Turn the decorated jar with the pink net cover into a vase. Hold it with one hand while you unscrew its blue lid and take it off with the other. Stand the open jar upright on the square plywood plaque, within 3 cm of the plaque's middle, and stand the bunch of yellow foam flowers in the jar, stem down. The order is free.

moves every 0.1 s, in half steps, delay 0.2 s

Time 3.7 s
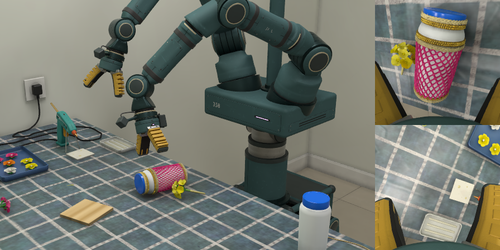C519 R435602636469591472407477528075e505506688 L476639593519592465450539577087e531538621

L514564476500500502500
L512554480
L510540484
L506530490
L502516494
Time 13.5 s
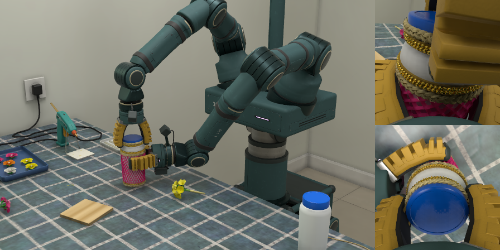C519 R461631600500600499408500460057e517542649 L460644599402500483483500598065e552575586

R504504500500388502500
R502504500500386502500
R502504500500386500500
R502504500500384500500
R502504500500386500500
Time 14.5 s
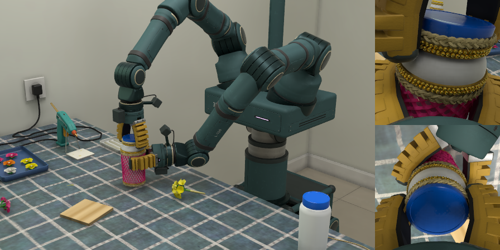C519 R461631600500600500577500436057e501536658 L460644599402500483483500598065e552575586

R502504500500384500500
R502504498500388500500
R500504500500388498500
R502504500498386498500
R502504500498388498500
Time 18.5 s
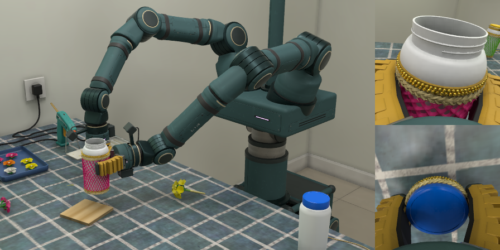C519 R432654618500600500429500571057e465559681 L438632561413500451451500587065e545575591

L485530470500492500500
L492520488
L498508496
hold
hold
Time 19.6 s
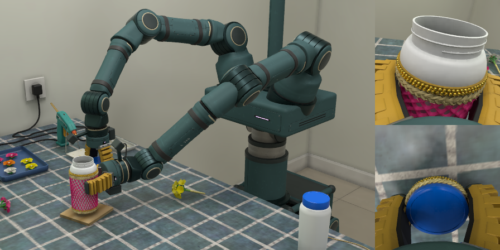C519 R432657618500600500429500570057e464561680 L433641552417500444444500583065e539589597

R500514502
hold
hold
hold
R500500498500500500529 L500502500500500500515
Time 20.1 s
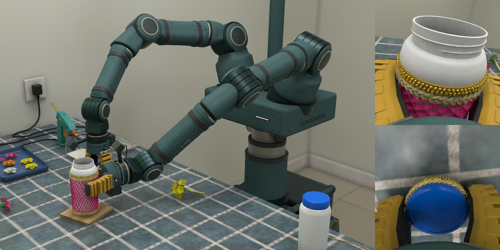C519 R432661618500600500429500570057e464564680 L433641552417500444444500583065e538590597

hold
hold
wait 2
L500500500
L508494506
L522486514
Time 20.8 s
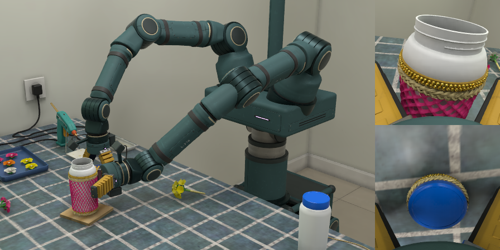C519 R432662618500600500429500570087e464564679 L433642552417500444444500583086e538590597

R500486502 L538474525
R500464502 L549468533
R502438498 L555462535
R504414496 L561460533
R518406486500504498500 L572460525e540432477
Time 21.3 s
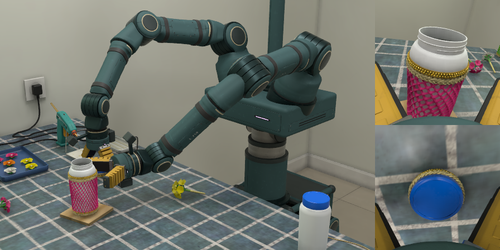C519 R432657619500600500429500570088e464562680 L442636558417500444444500583086e543581592

R541418469502512494500 L582460513
R565444451506518490496 L588460502
R581464437506522490500 L594460496
R587478434506524490493 L596462496
R587482434506524490500 L596460496
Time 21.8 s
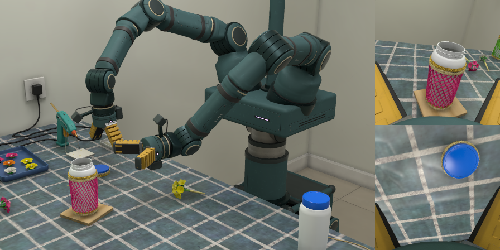C519 R443637611505600502436501577088e469549680 L463626562417500444444500583086e557564585

R587482434506524490496 L594460496
R587482432506524490500 L596460496e568440497
R589480432504526488500 L596460496e568438503
R587482434504526488500 L596460494
R585486433504524490495 L594460496
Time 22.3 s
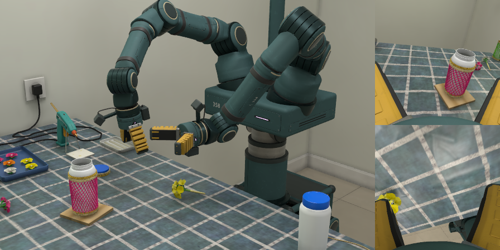C519 R466632593515599506455501589078e480551666 L488616562417500444444500583086e575548582

R589490432506524490500 L596458496
R579512445504520492500 L590462496
R563546463502514494500 L586464495
R536564483502508496500 L568472497
R518556494 L548480497
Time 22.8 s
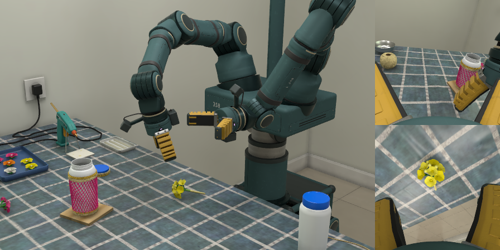C519 R488631577524597506475500597074e492559654 L513605561417500444444500583086e594533585

R508538500 L530488497
hold
hold
L498500500
L500500500
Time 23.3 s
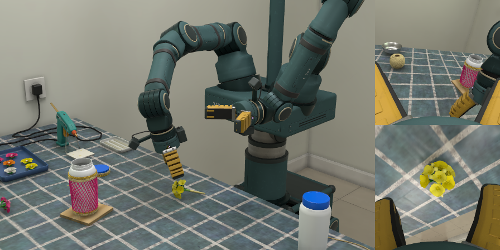C519 R492641575525597506477500597074e495566651 L522601560417500444444500583086e603527589

R502508500
R506524502
R510542502
R512552502
R514554504
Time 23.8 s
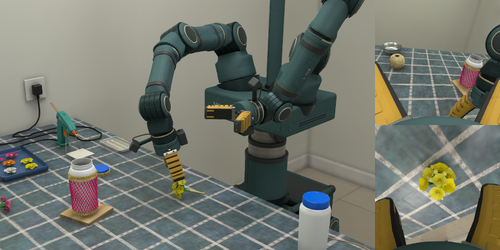C519 R493645576525597506477500597074e495567651 L522602560417500444444500583086e603527589

R512550504
R510540502
R508530500
R506520502
hold
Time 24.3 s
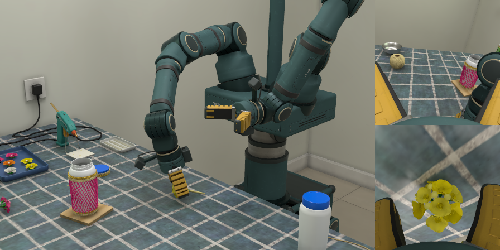C519 R496657576526596506477500597074e496574649 L522602560417500444444500583086e603527589

hold
hold
R500500498498500500472
hold
hold
hold
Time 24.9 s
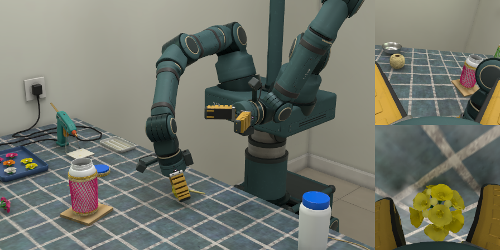C519 R496659577525597506477500597074e496575649 L522602560417500444444500583086e603527589

hold
hold
hold
hold
R500500500500500500494
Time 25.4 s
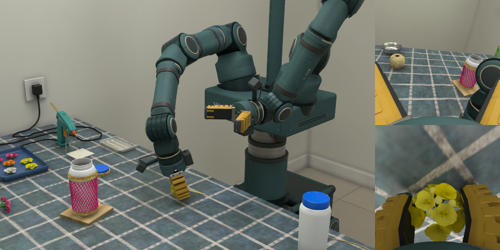C519 R496659576526597505477501597048e496575649 L522602560417500444444500583086e603527589

hold
hold
hold
hold
hold
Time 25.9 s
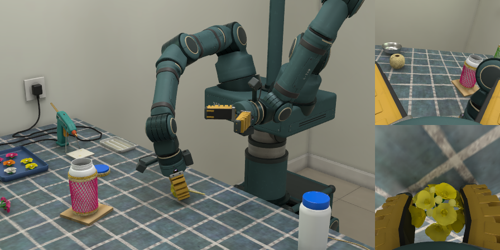C519 R496659576526597505477501597048e496575649 L522602560417500444444500583086e603527589

hold
hold
R496478500500498504500
R494452498498496506500
R488426494494494510500
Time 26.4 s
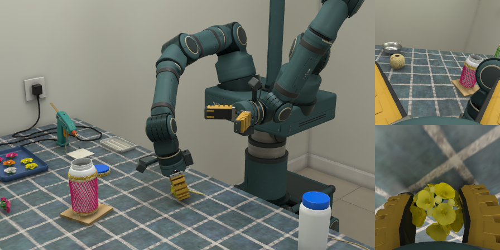C519 R496659576526597505477501597045e496575649 L522602560417500444444500583086e603527589

R482412492492492514500
R468410487488490520496
R456420483486486526509
R446436477484484528500
R442448475484484528500
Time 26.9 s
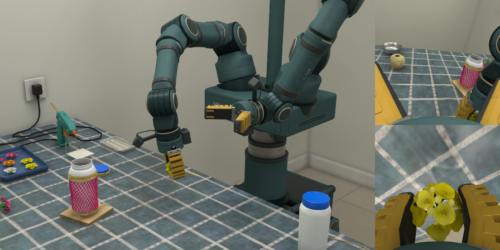C519 R492640575514599500471504596044e495560652 L522601560417500444444500583086e603527589

R440456475483484530500
R442456477481484530500
R444456477481484530500
R440456477481482530500
R442456475483484530500e508478506
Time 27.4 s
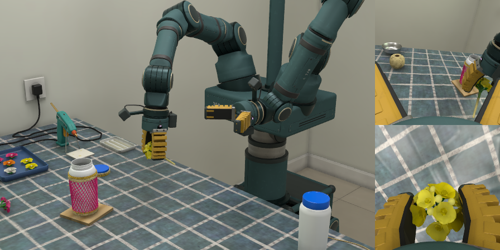C519 R477626569490598485456509589045e497550654 L522602560417500444444500583086e603527589

R440456475483484530500e508480506
R442454475481484530500
R440456477481484530500
R440456477481482530500
R442456475481482530500
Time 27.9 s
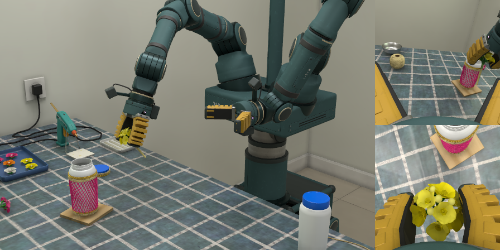C519 R462614562468589467440508580045e497545656 L522602560417500444444500583086e603527589

R440456475481484530500
R438458475483484530500
R432472473486488524500
R430486471490492516500
R440500475494496508500
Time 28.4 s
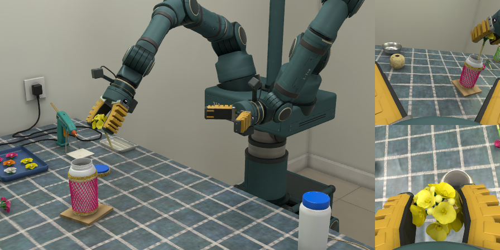C519 R446603556453571448427502568045e496544657 L522602560417500444444500583086e603527589

R456506483498498504500
R478504492
hold
R500500500498500500500
hold
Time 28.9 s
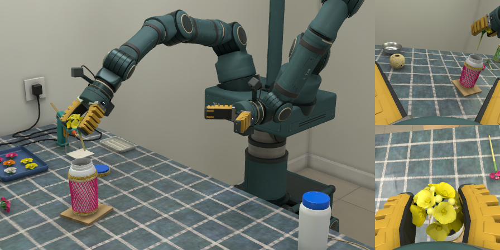C519 R433602550450565443424499565045e491558655 L522602560417500444444500583086e603527589

hold
R502516500502498502500
R502534502
R502546504502496502500
R502548504502496504500
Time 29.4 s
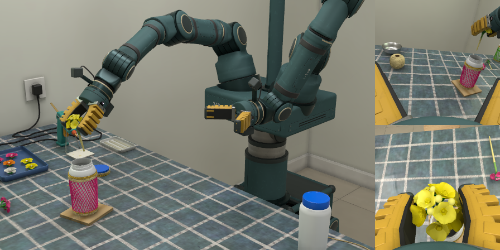C519 R433602550450564442424499565045e491558655 L522601560417500444444500583086e603527589

R502548504504496504500
R504542504
R502538504
R502532504
R502528502
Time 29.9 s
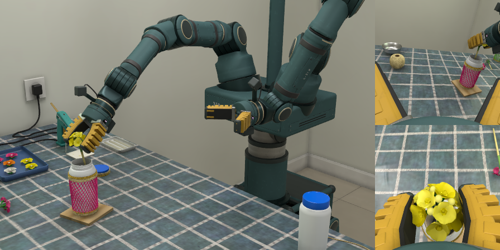C519 R433615551450564442422495562045e491561654 L522602560417500444444500583086e603527589

R502520502
R502512502
hold
hold
hold
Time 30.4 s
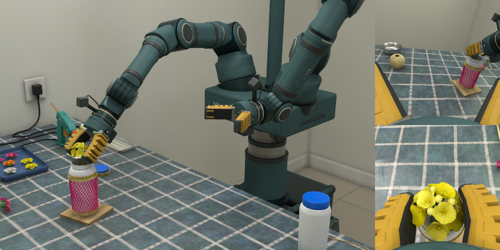C519 R434621552450564442422495562045e492563653 L522602560417500444444500583086e603527589

R500500500500500500540
R500500500500500500540
R500500500500498500540
R500500500500500500540
R500500500500500500537
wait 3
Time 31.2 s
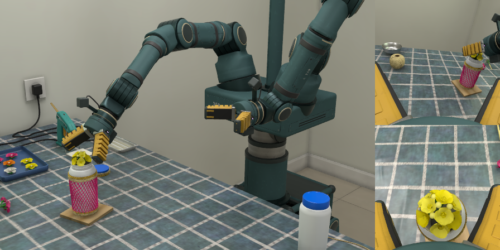C519 R434621552450564442422495562085e492563653 L522602560417500444444500583086e603527589

R504492504
R512476512
R520458522
R525450530
R529444535
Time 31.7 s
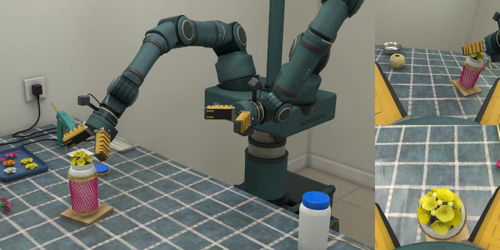C519 R435619553450564442422495562087e492559654 L522602560417500444444500583086e603527589

R531444537500500500500
R533436543498498500500
R537430551496496500500
R537428553496494498500
R537432551496494498500
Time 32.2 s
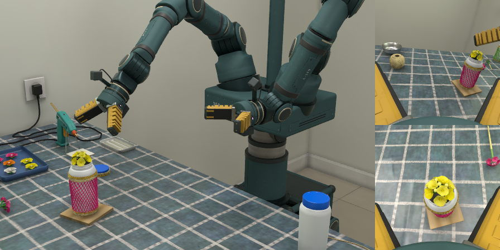C519 R442604562450563441421496561087e500536660 L522602560417500444444500583086e602527589

R529446541496496498500
R522462528496496500500
R512478516
R506492506
hold
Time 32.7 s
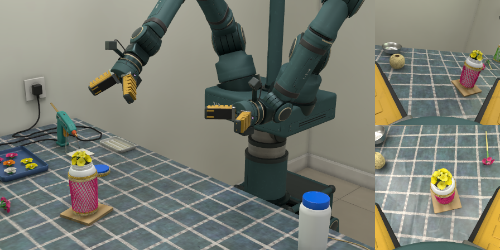C519 R451589574454561436419499558087e509517670 L522602560417500444444500583086e603527589

hold
hold
hold
hold
hold
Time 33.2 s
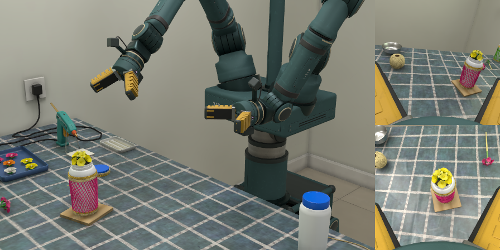C519 R451588575454561436418499558087e510516670 L522602560417500444444500583086e603527589

hold
hold
hold
hold
hold
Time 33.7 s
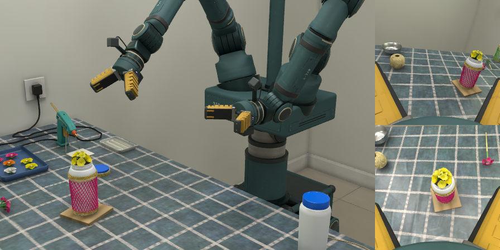C519 R451588575454561436418499558087e510516670 L522602560417500444444500583086e603527589

done
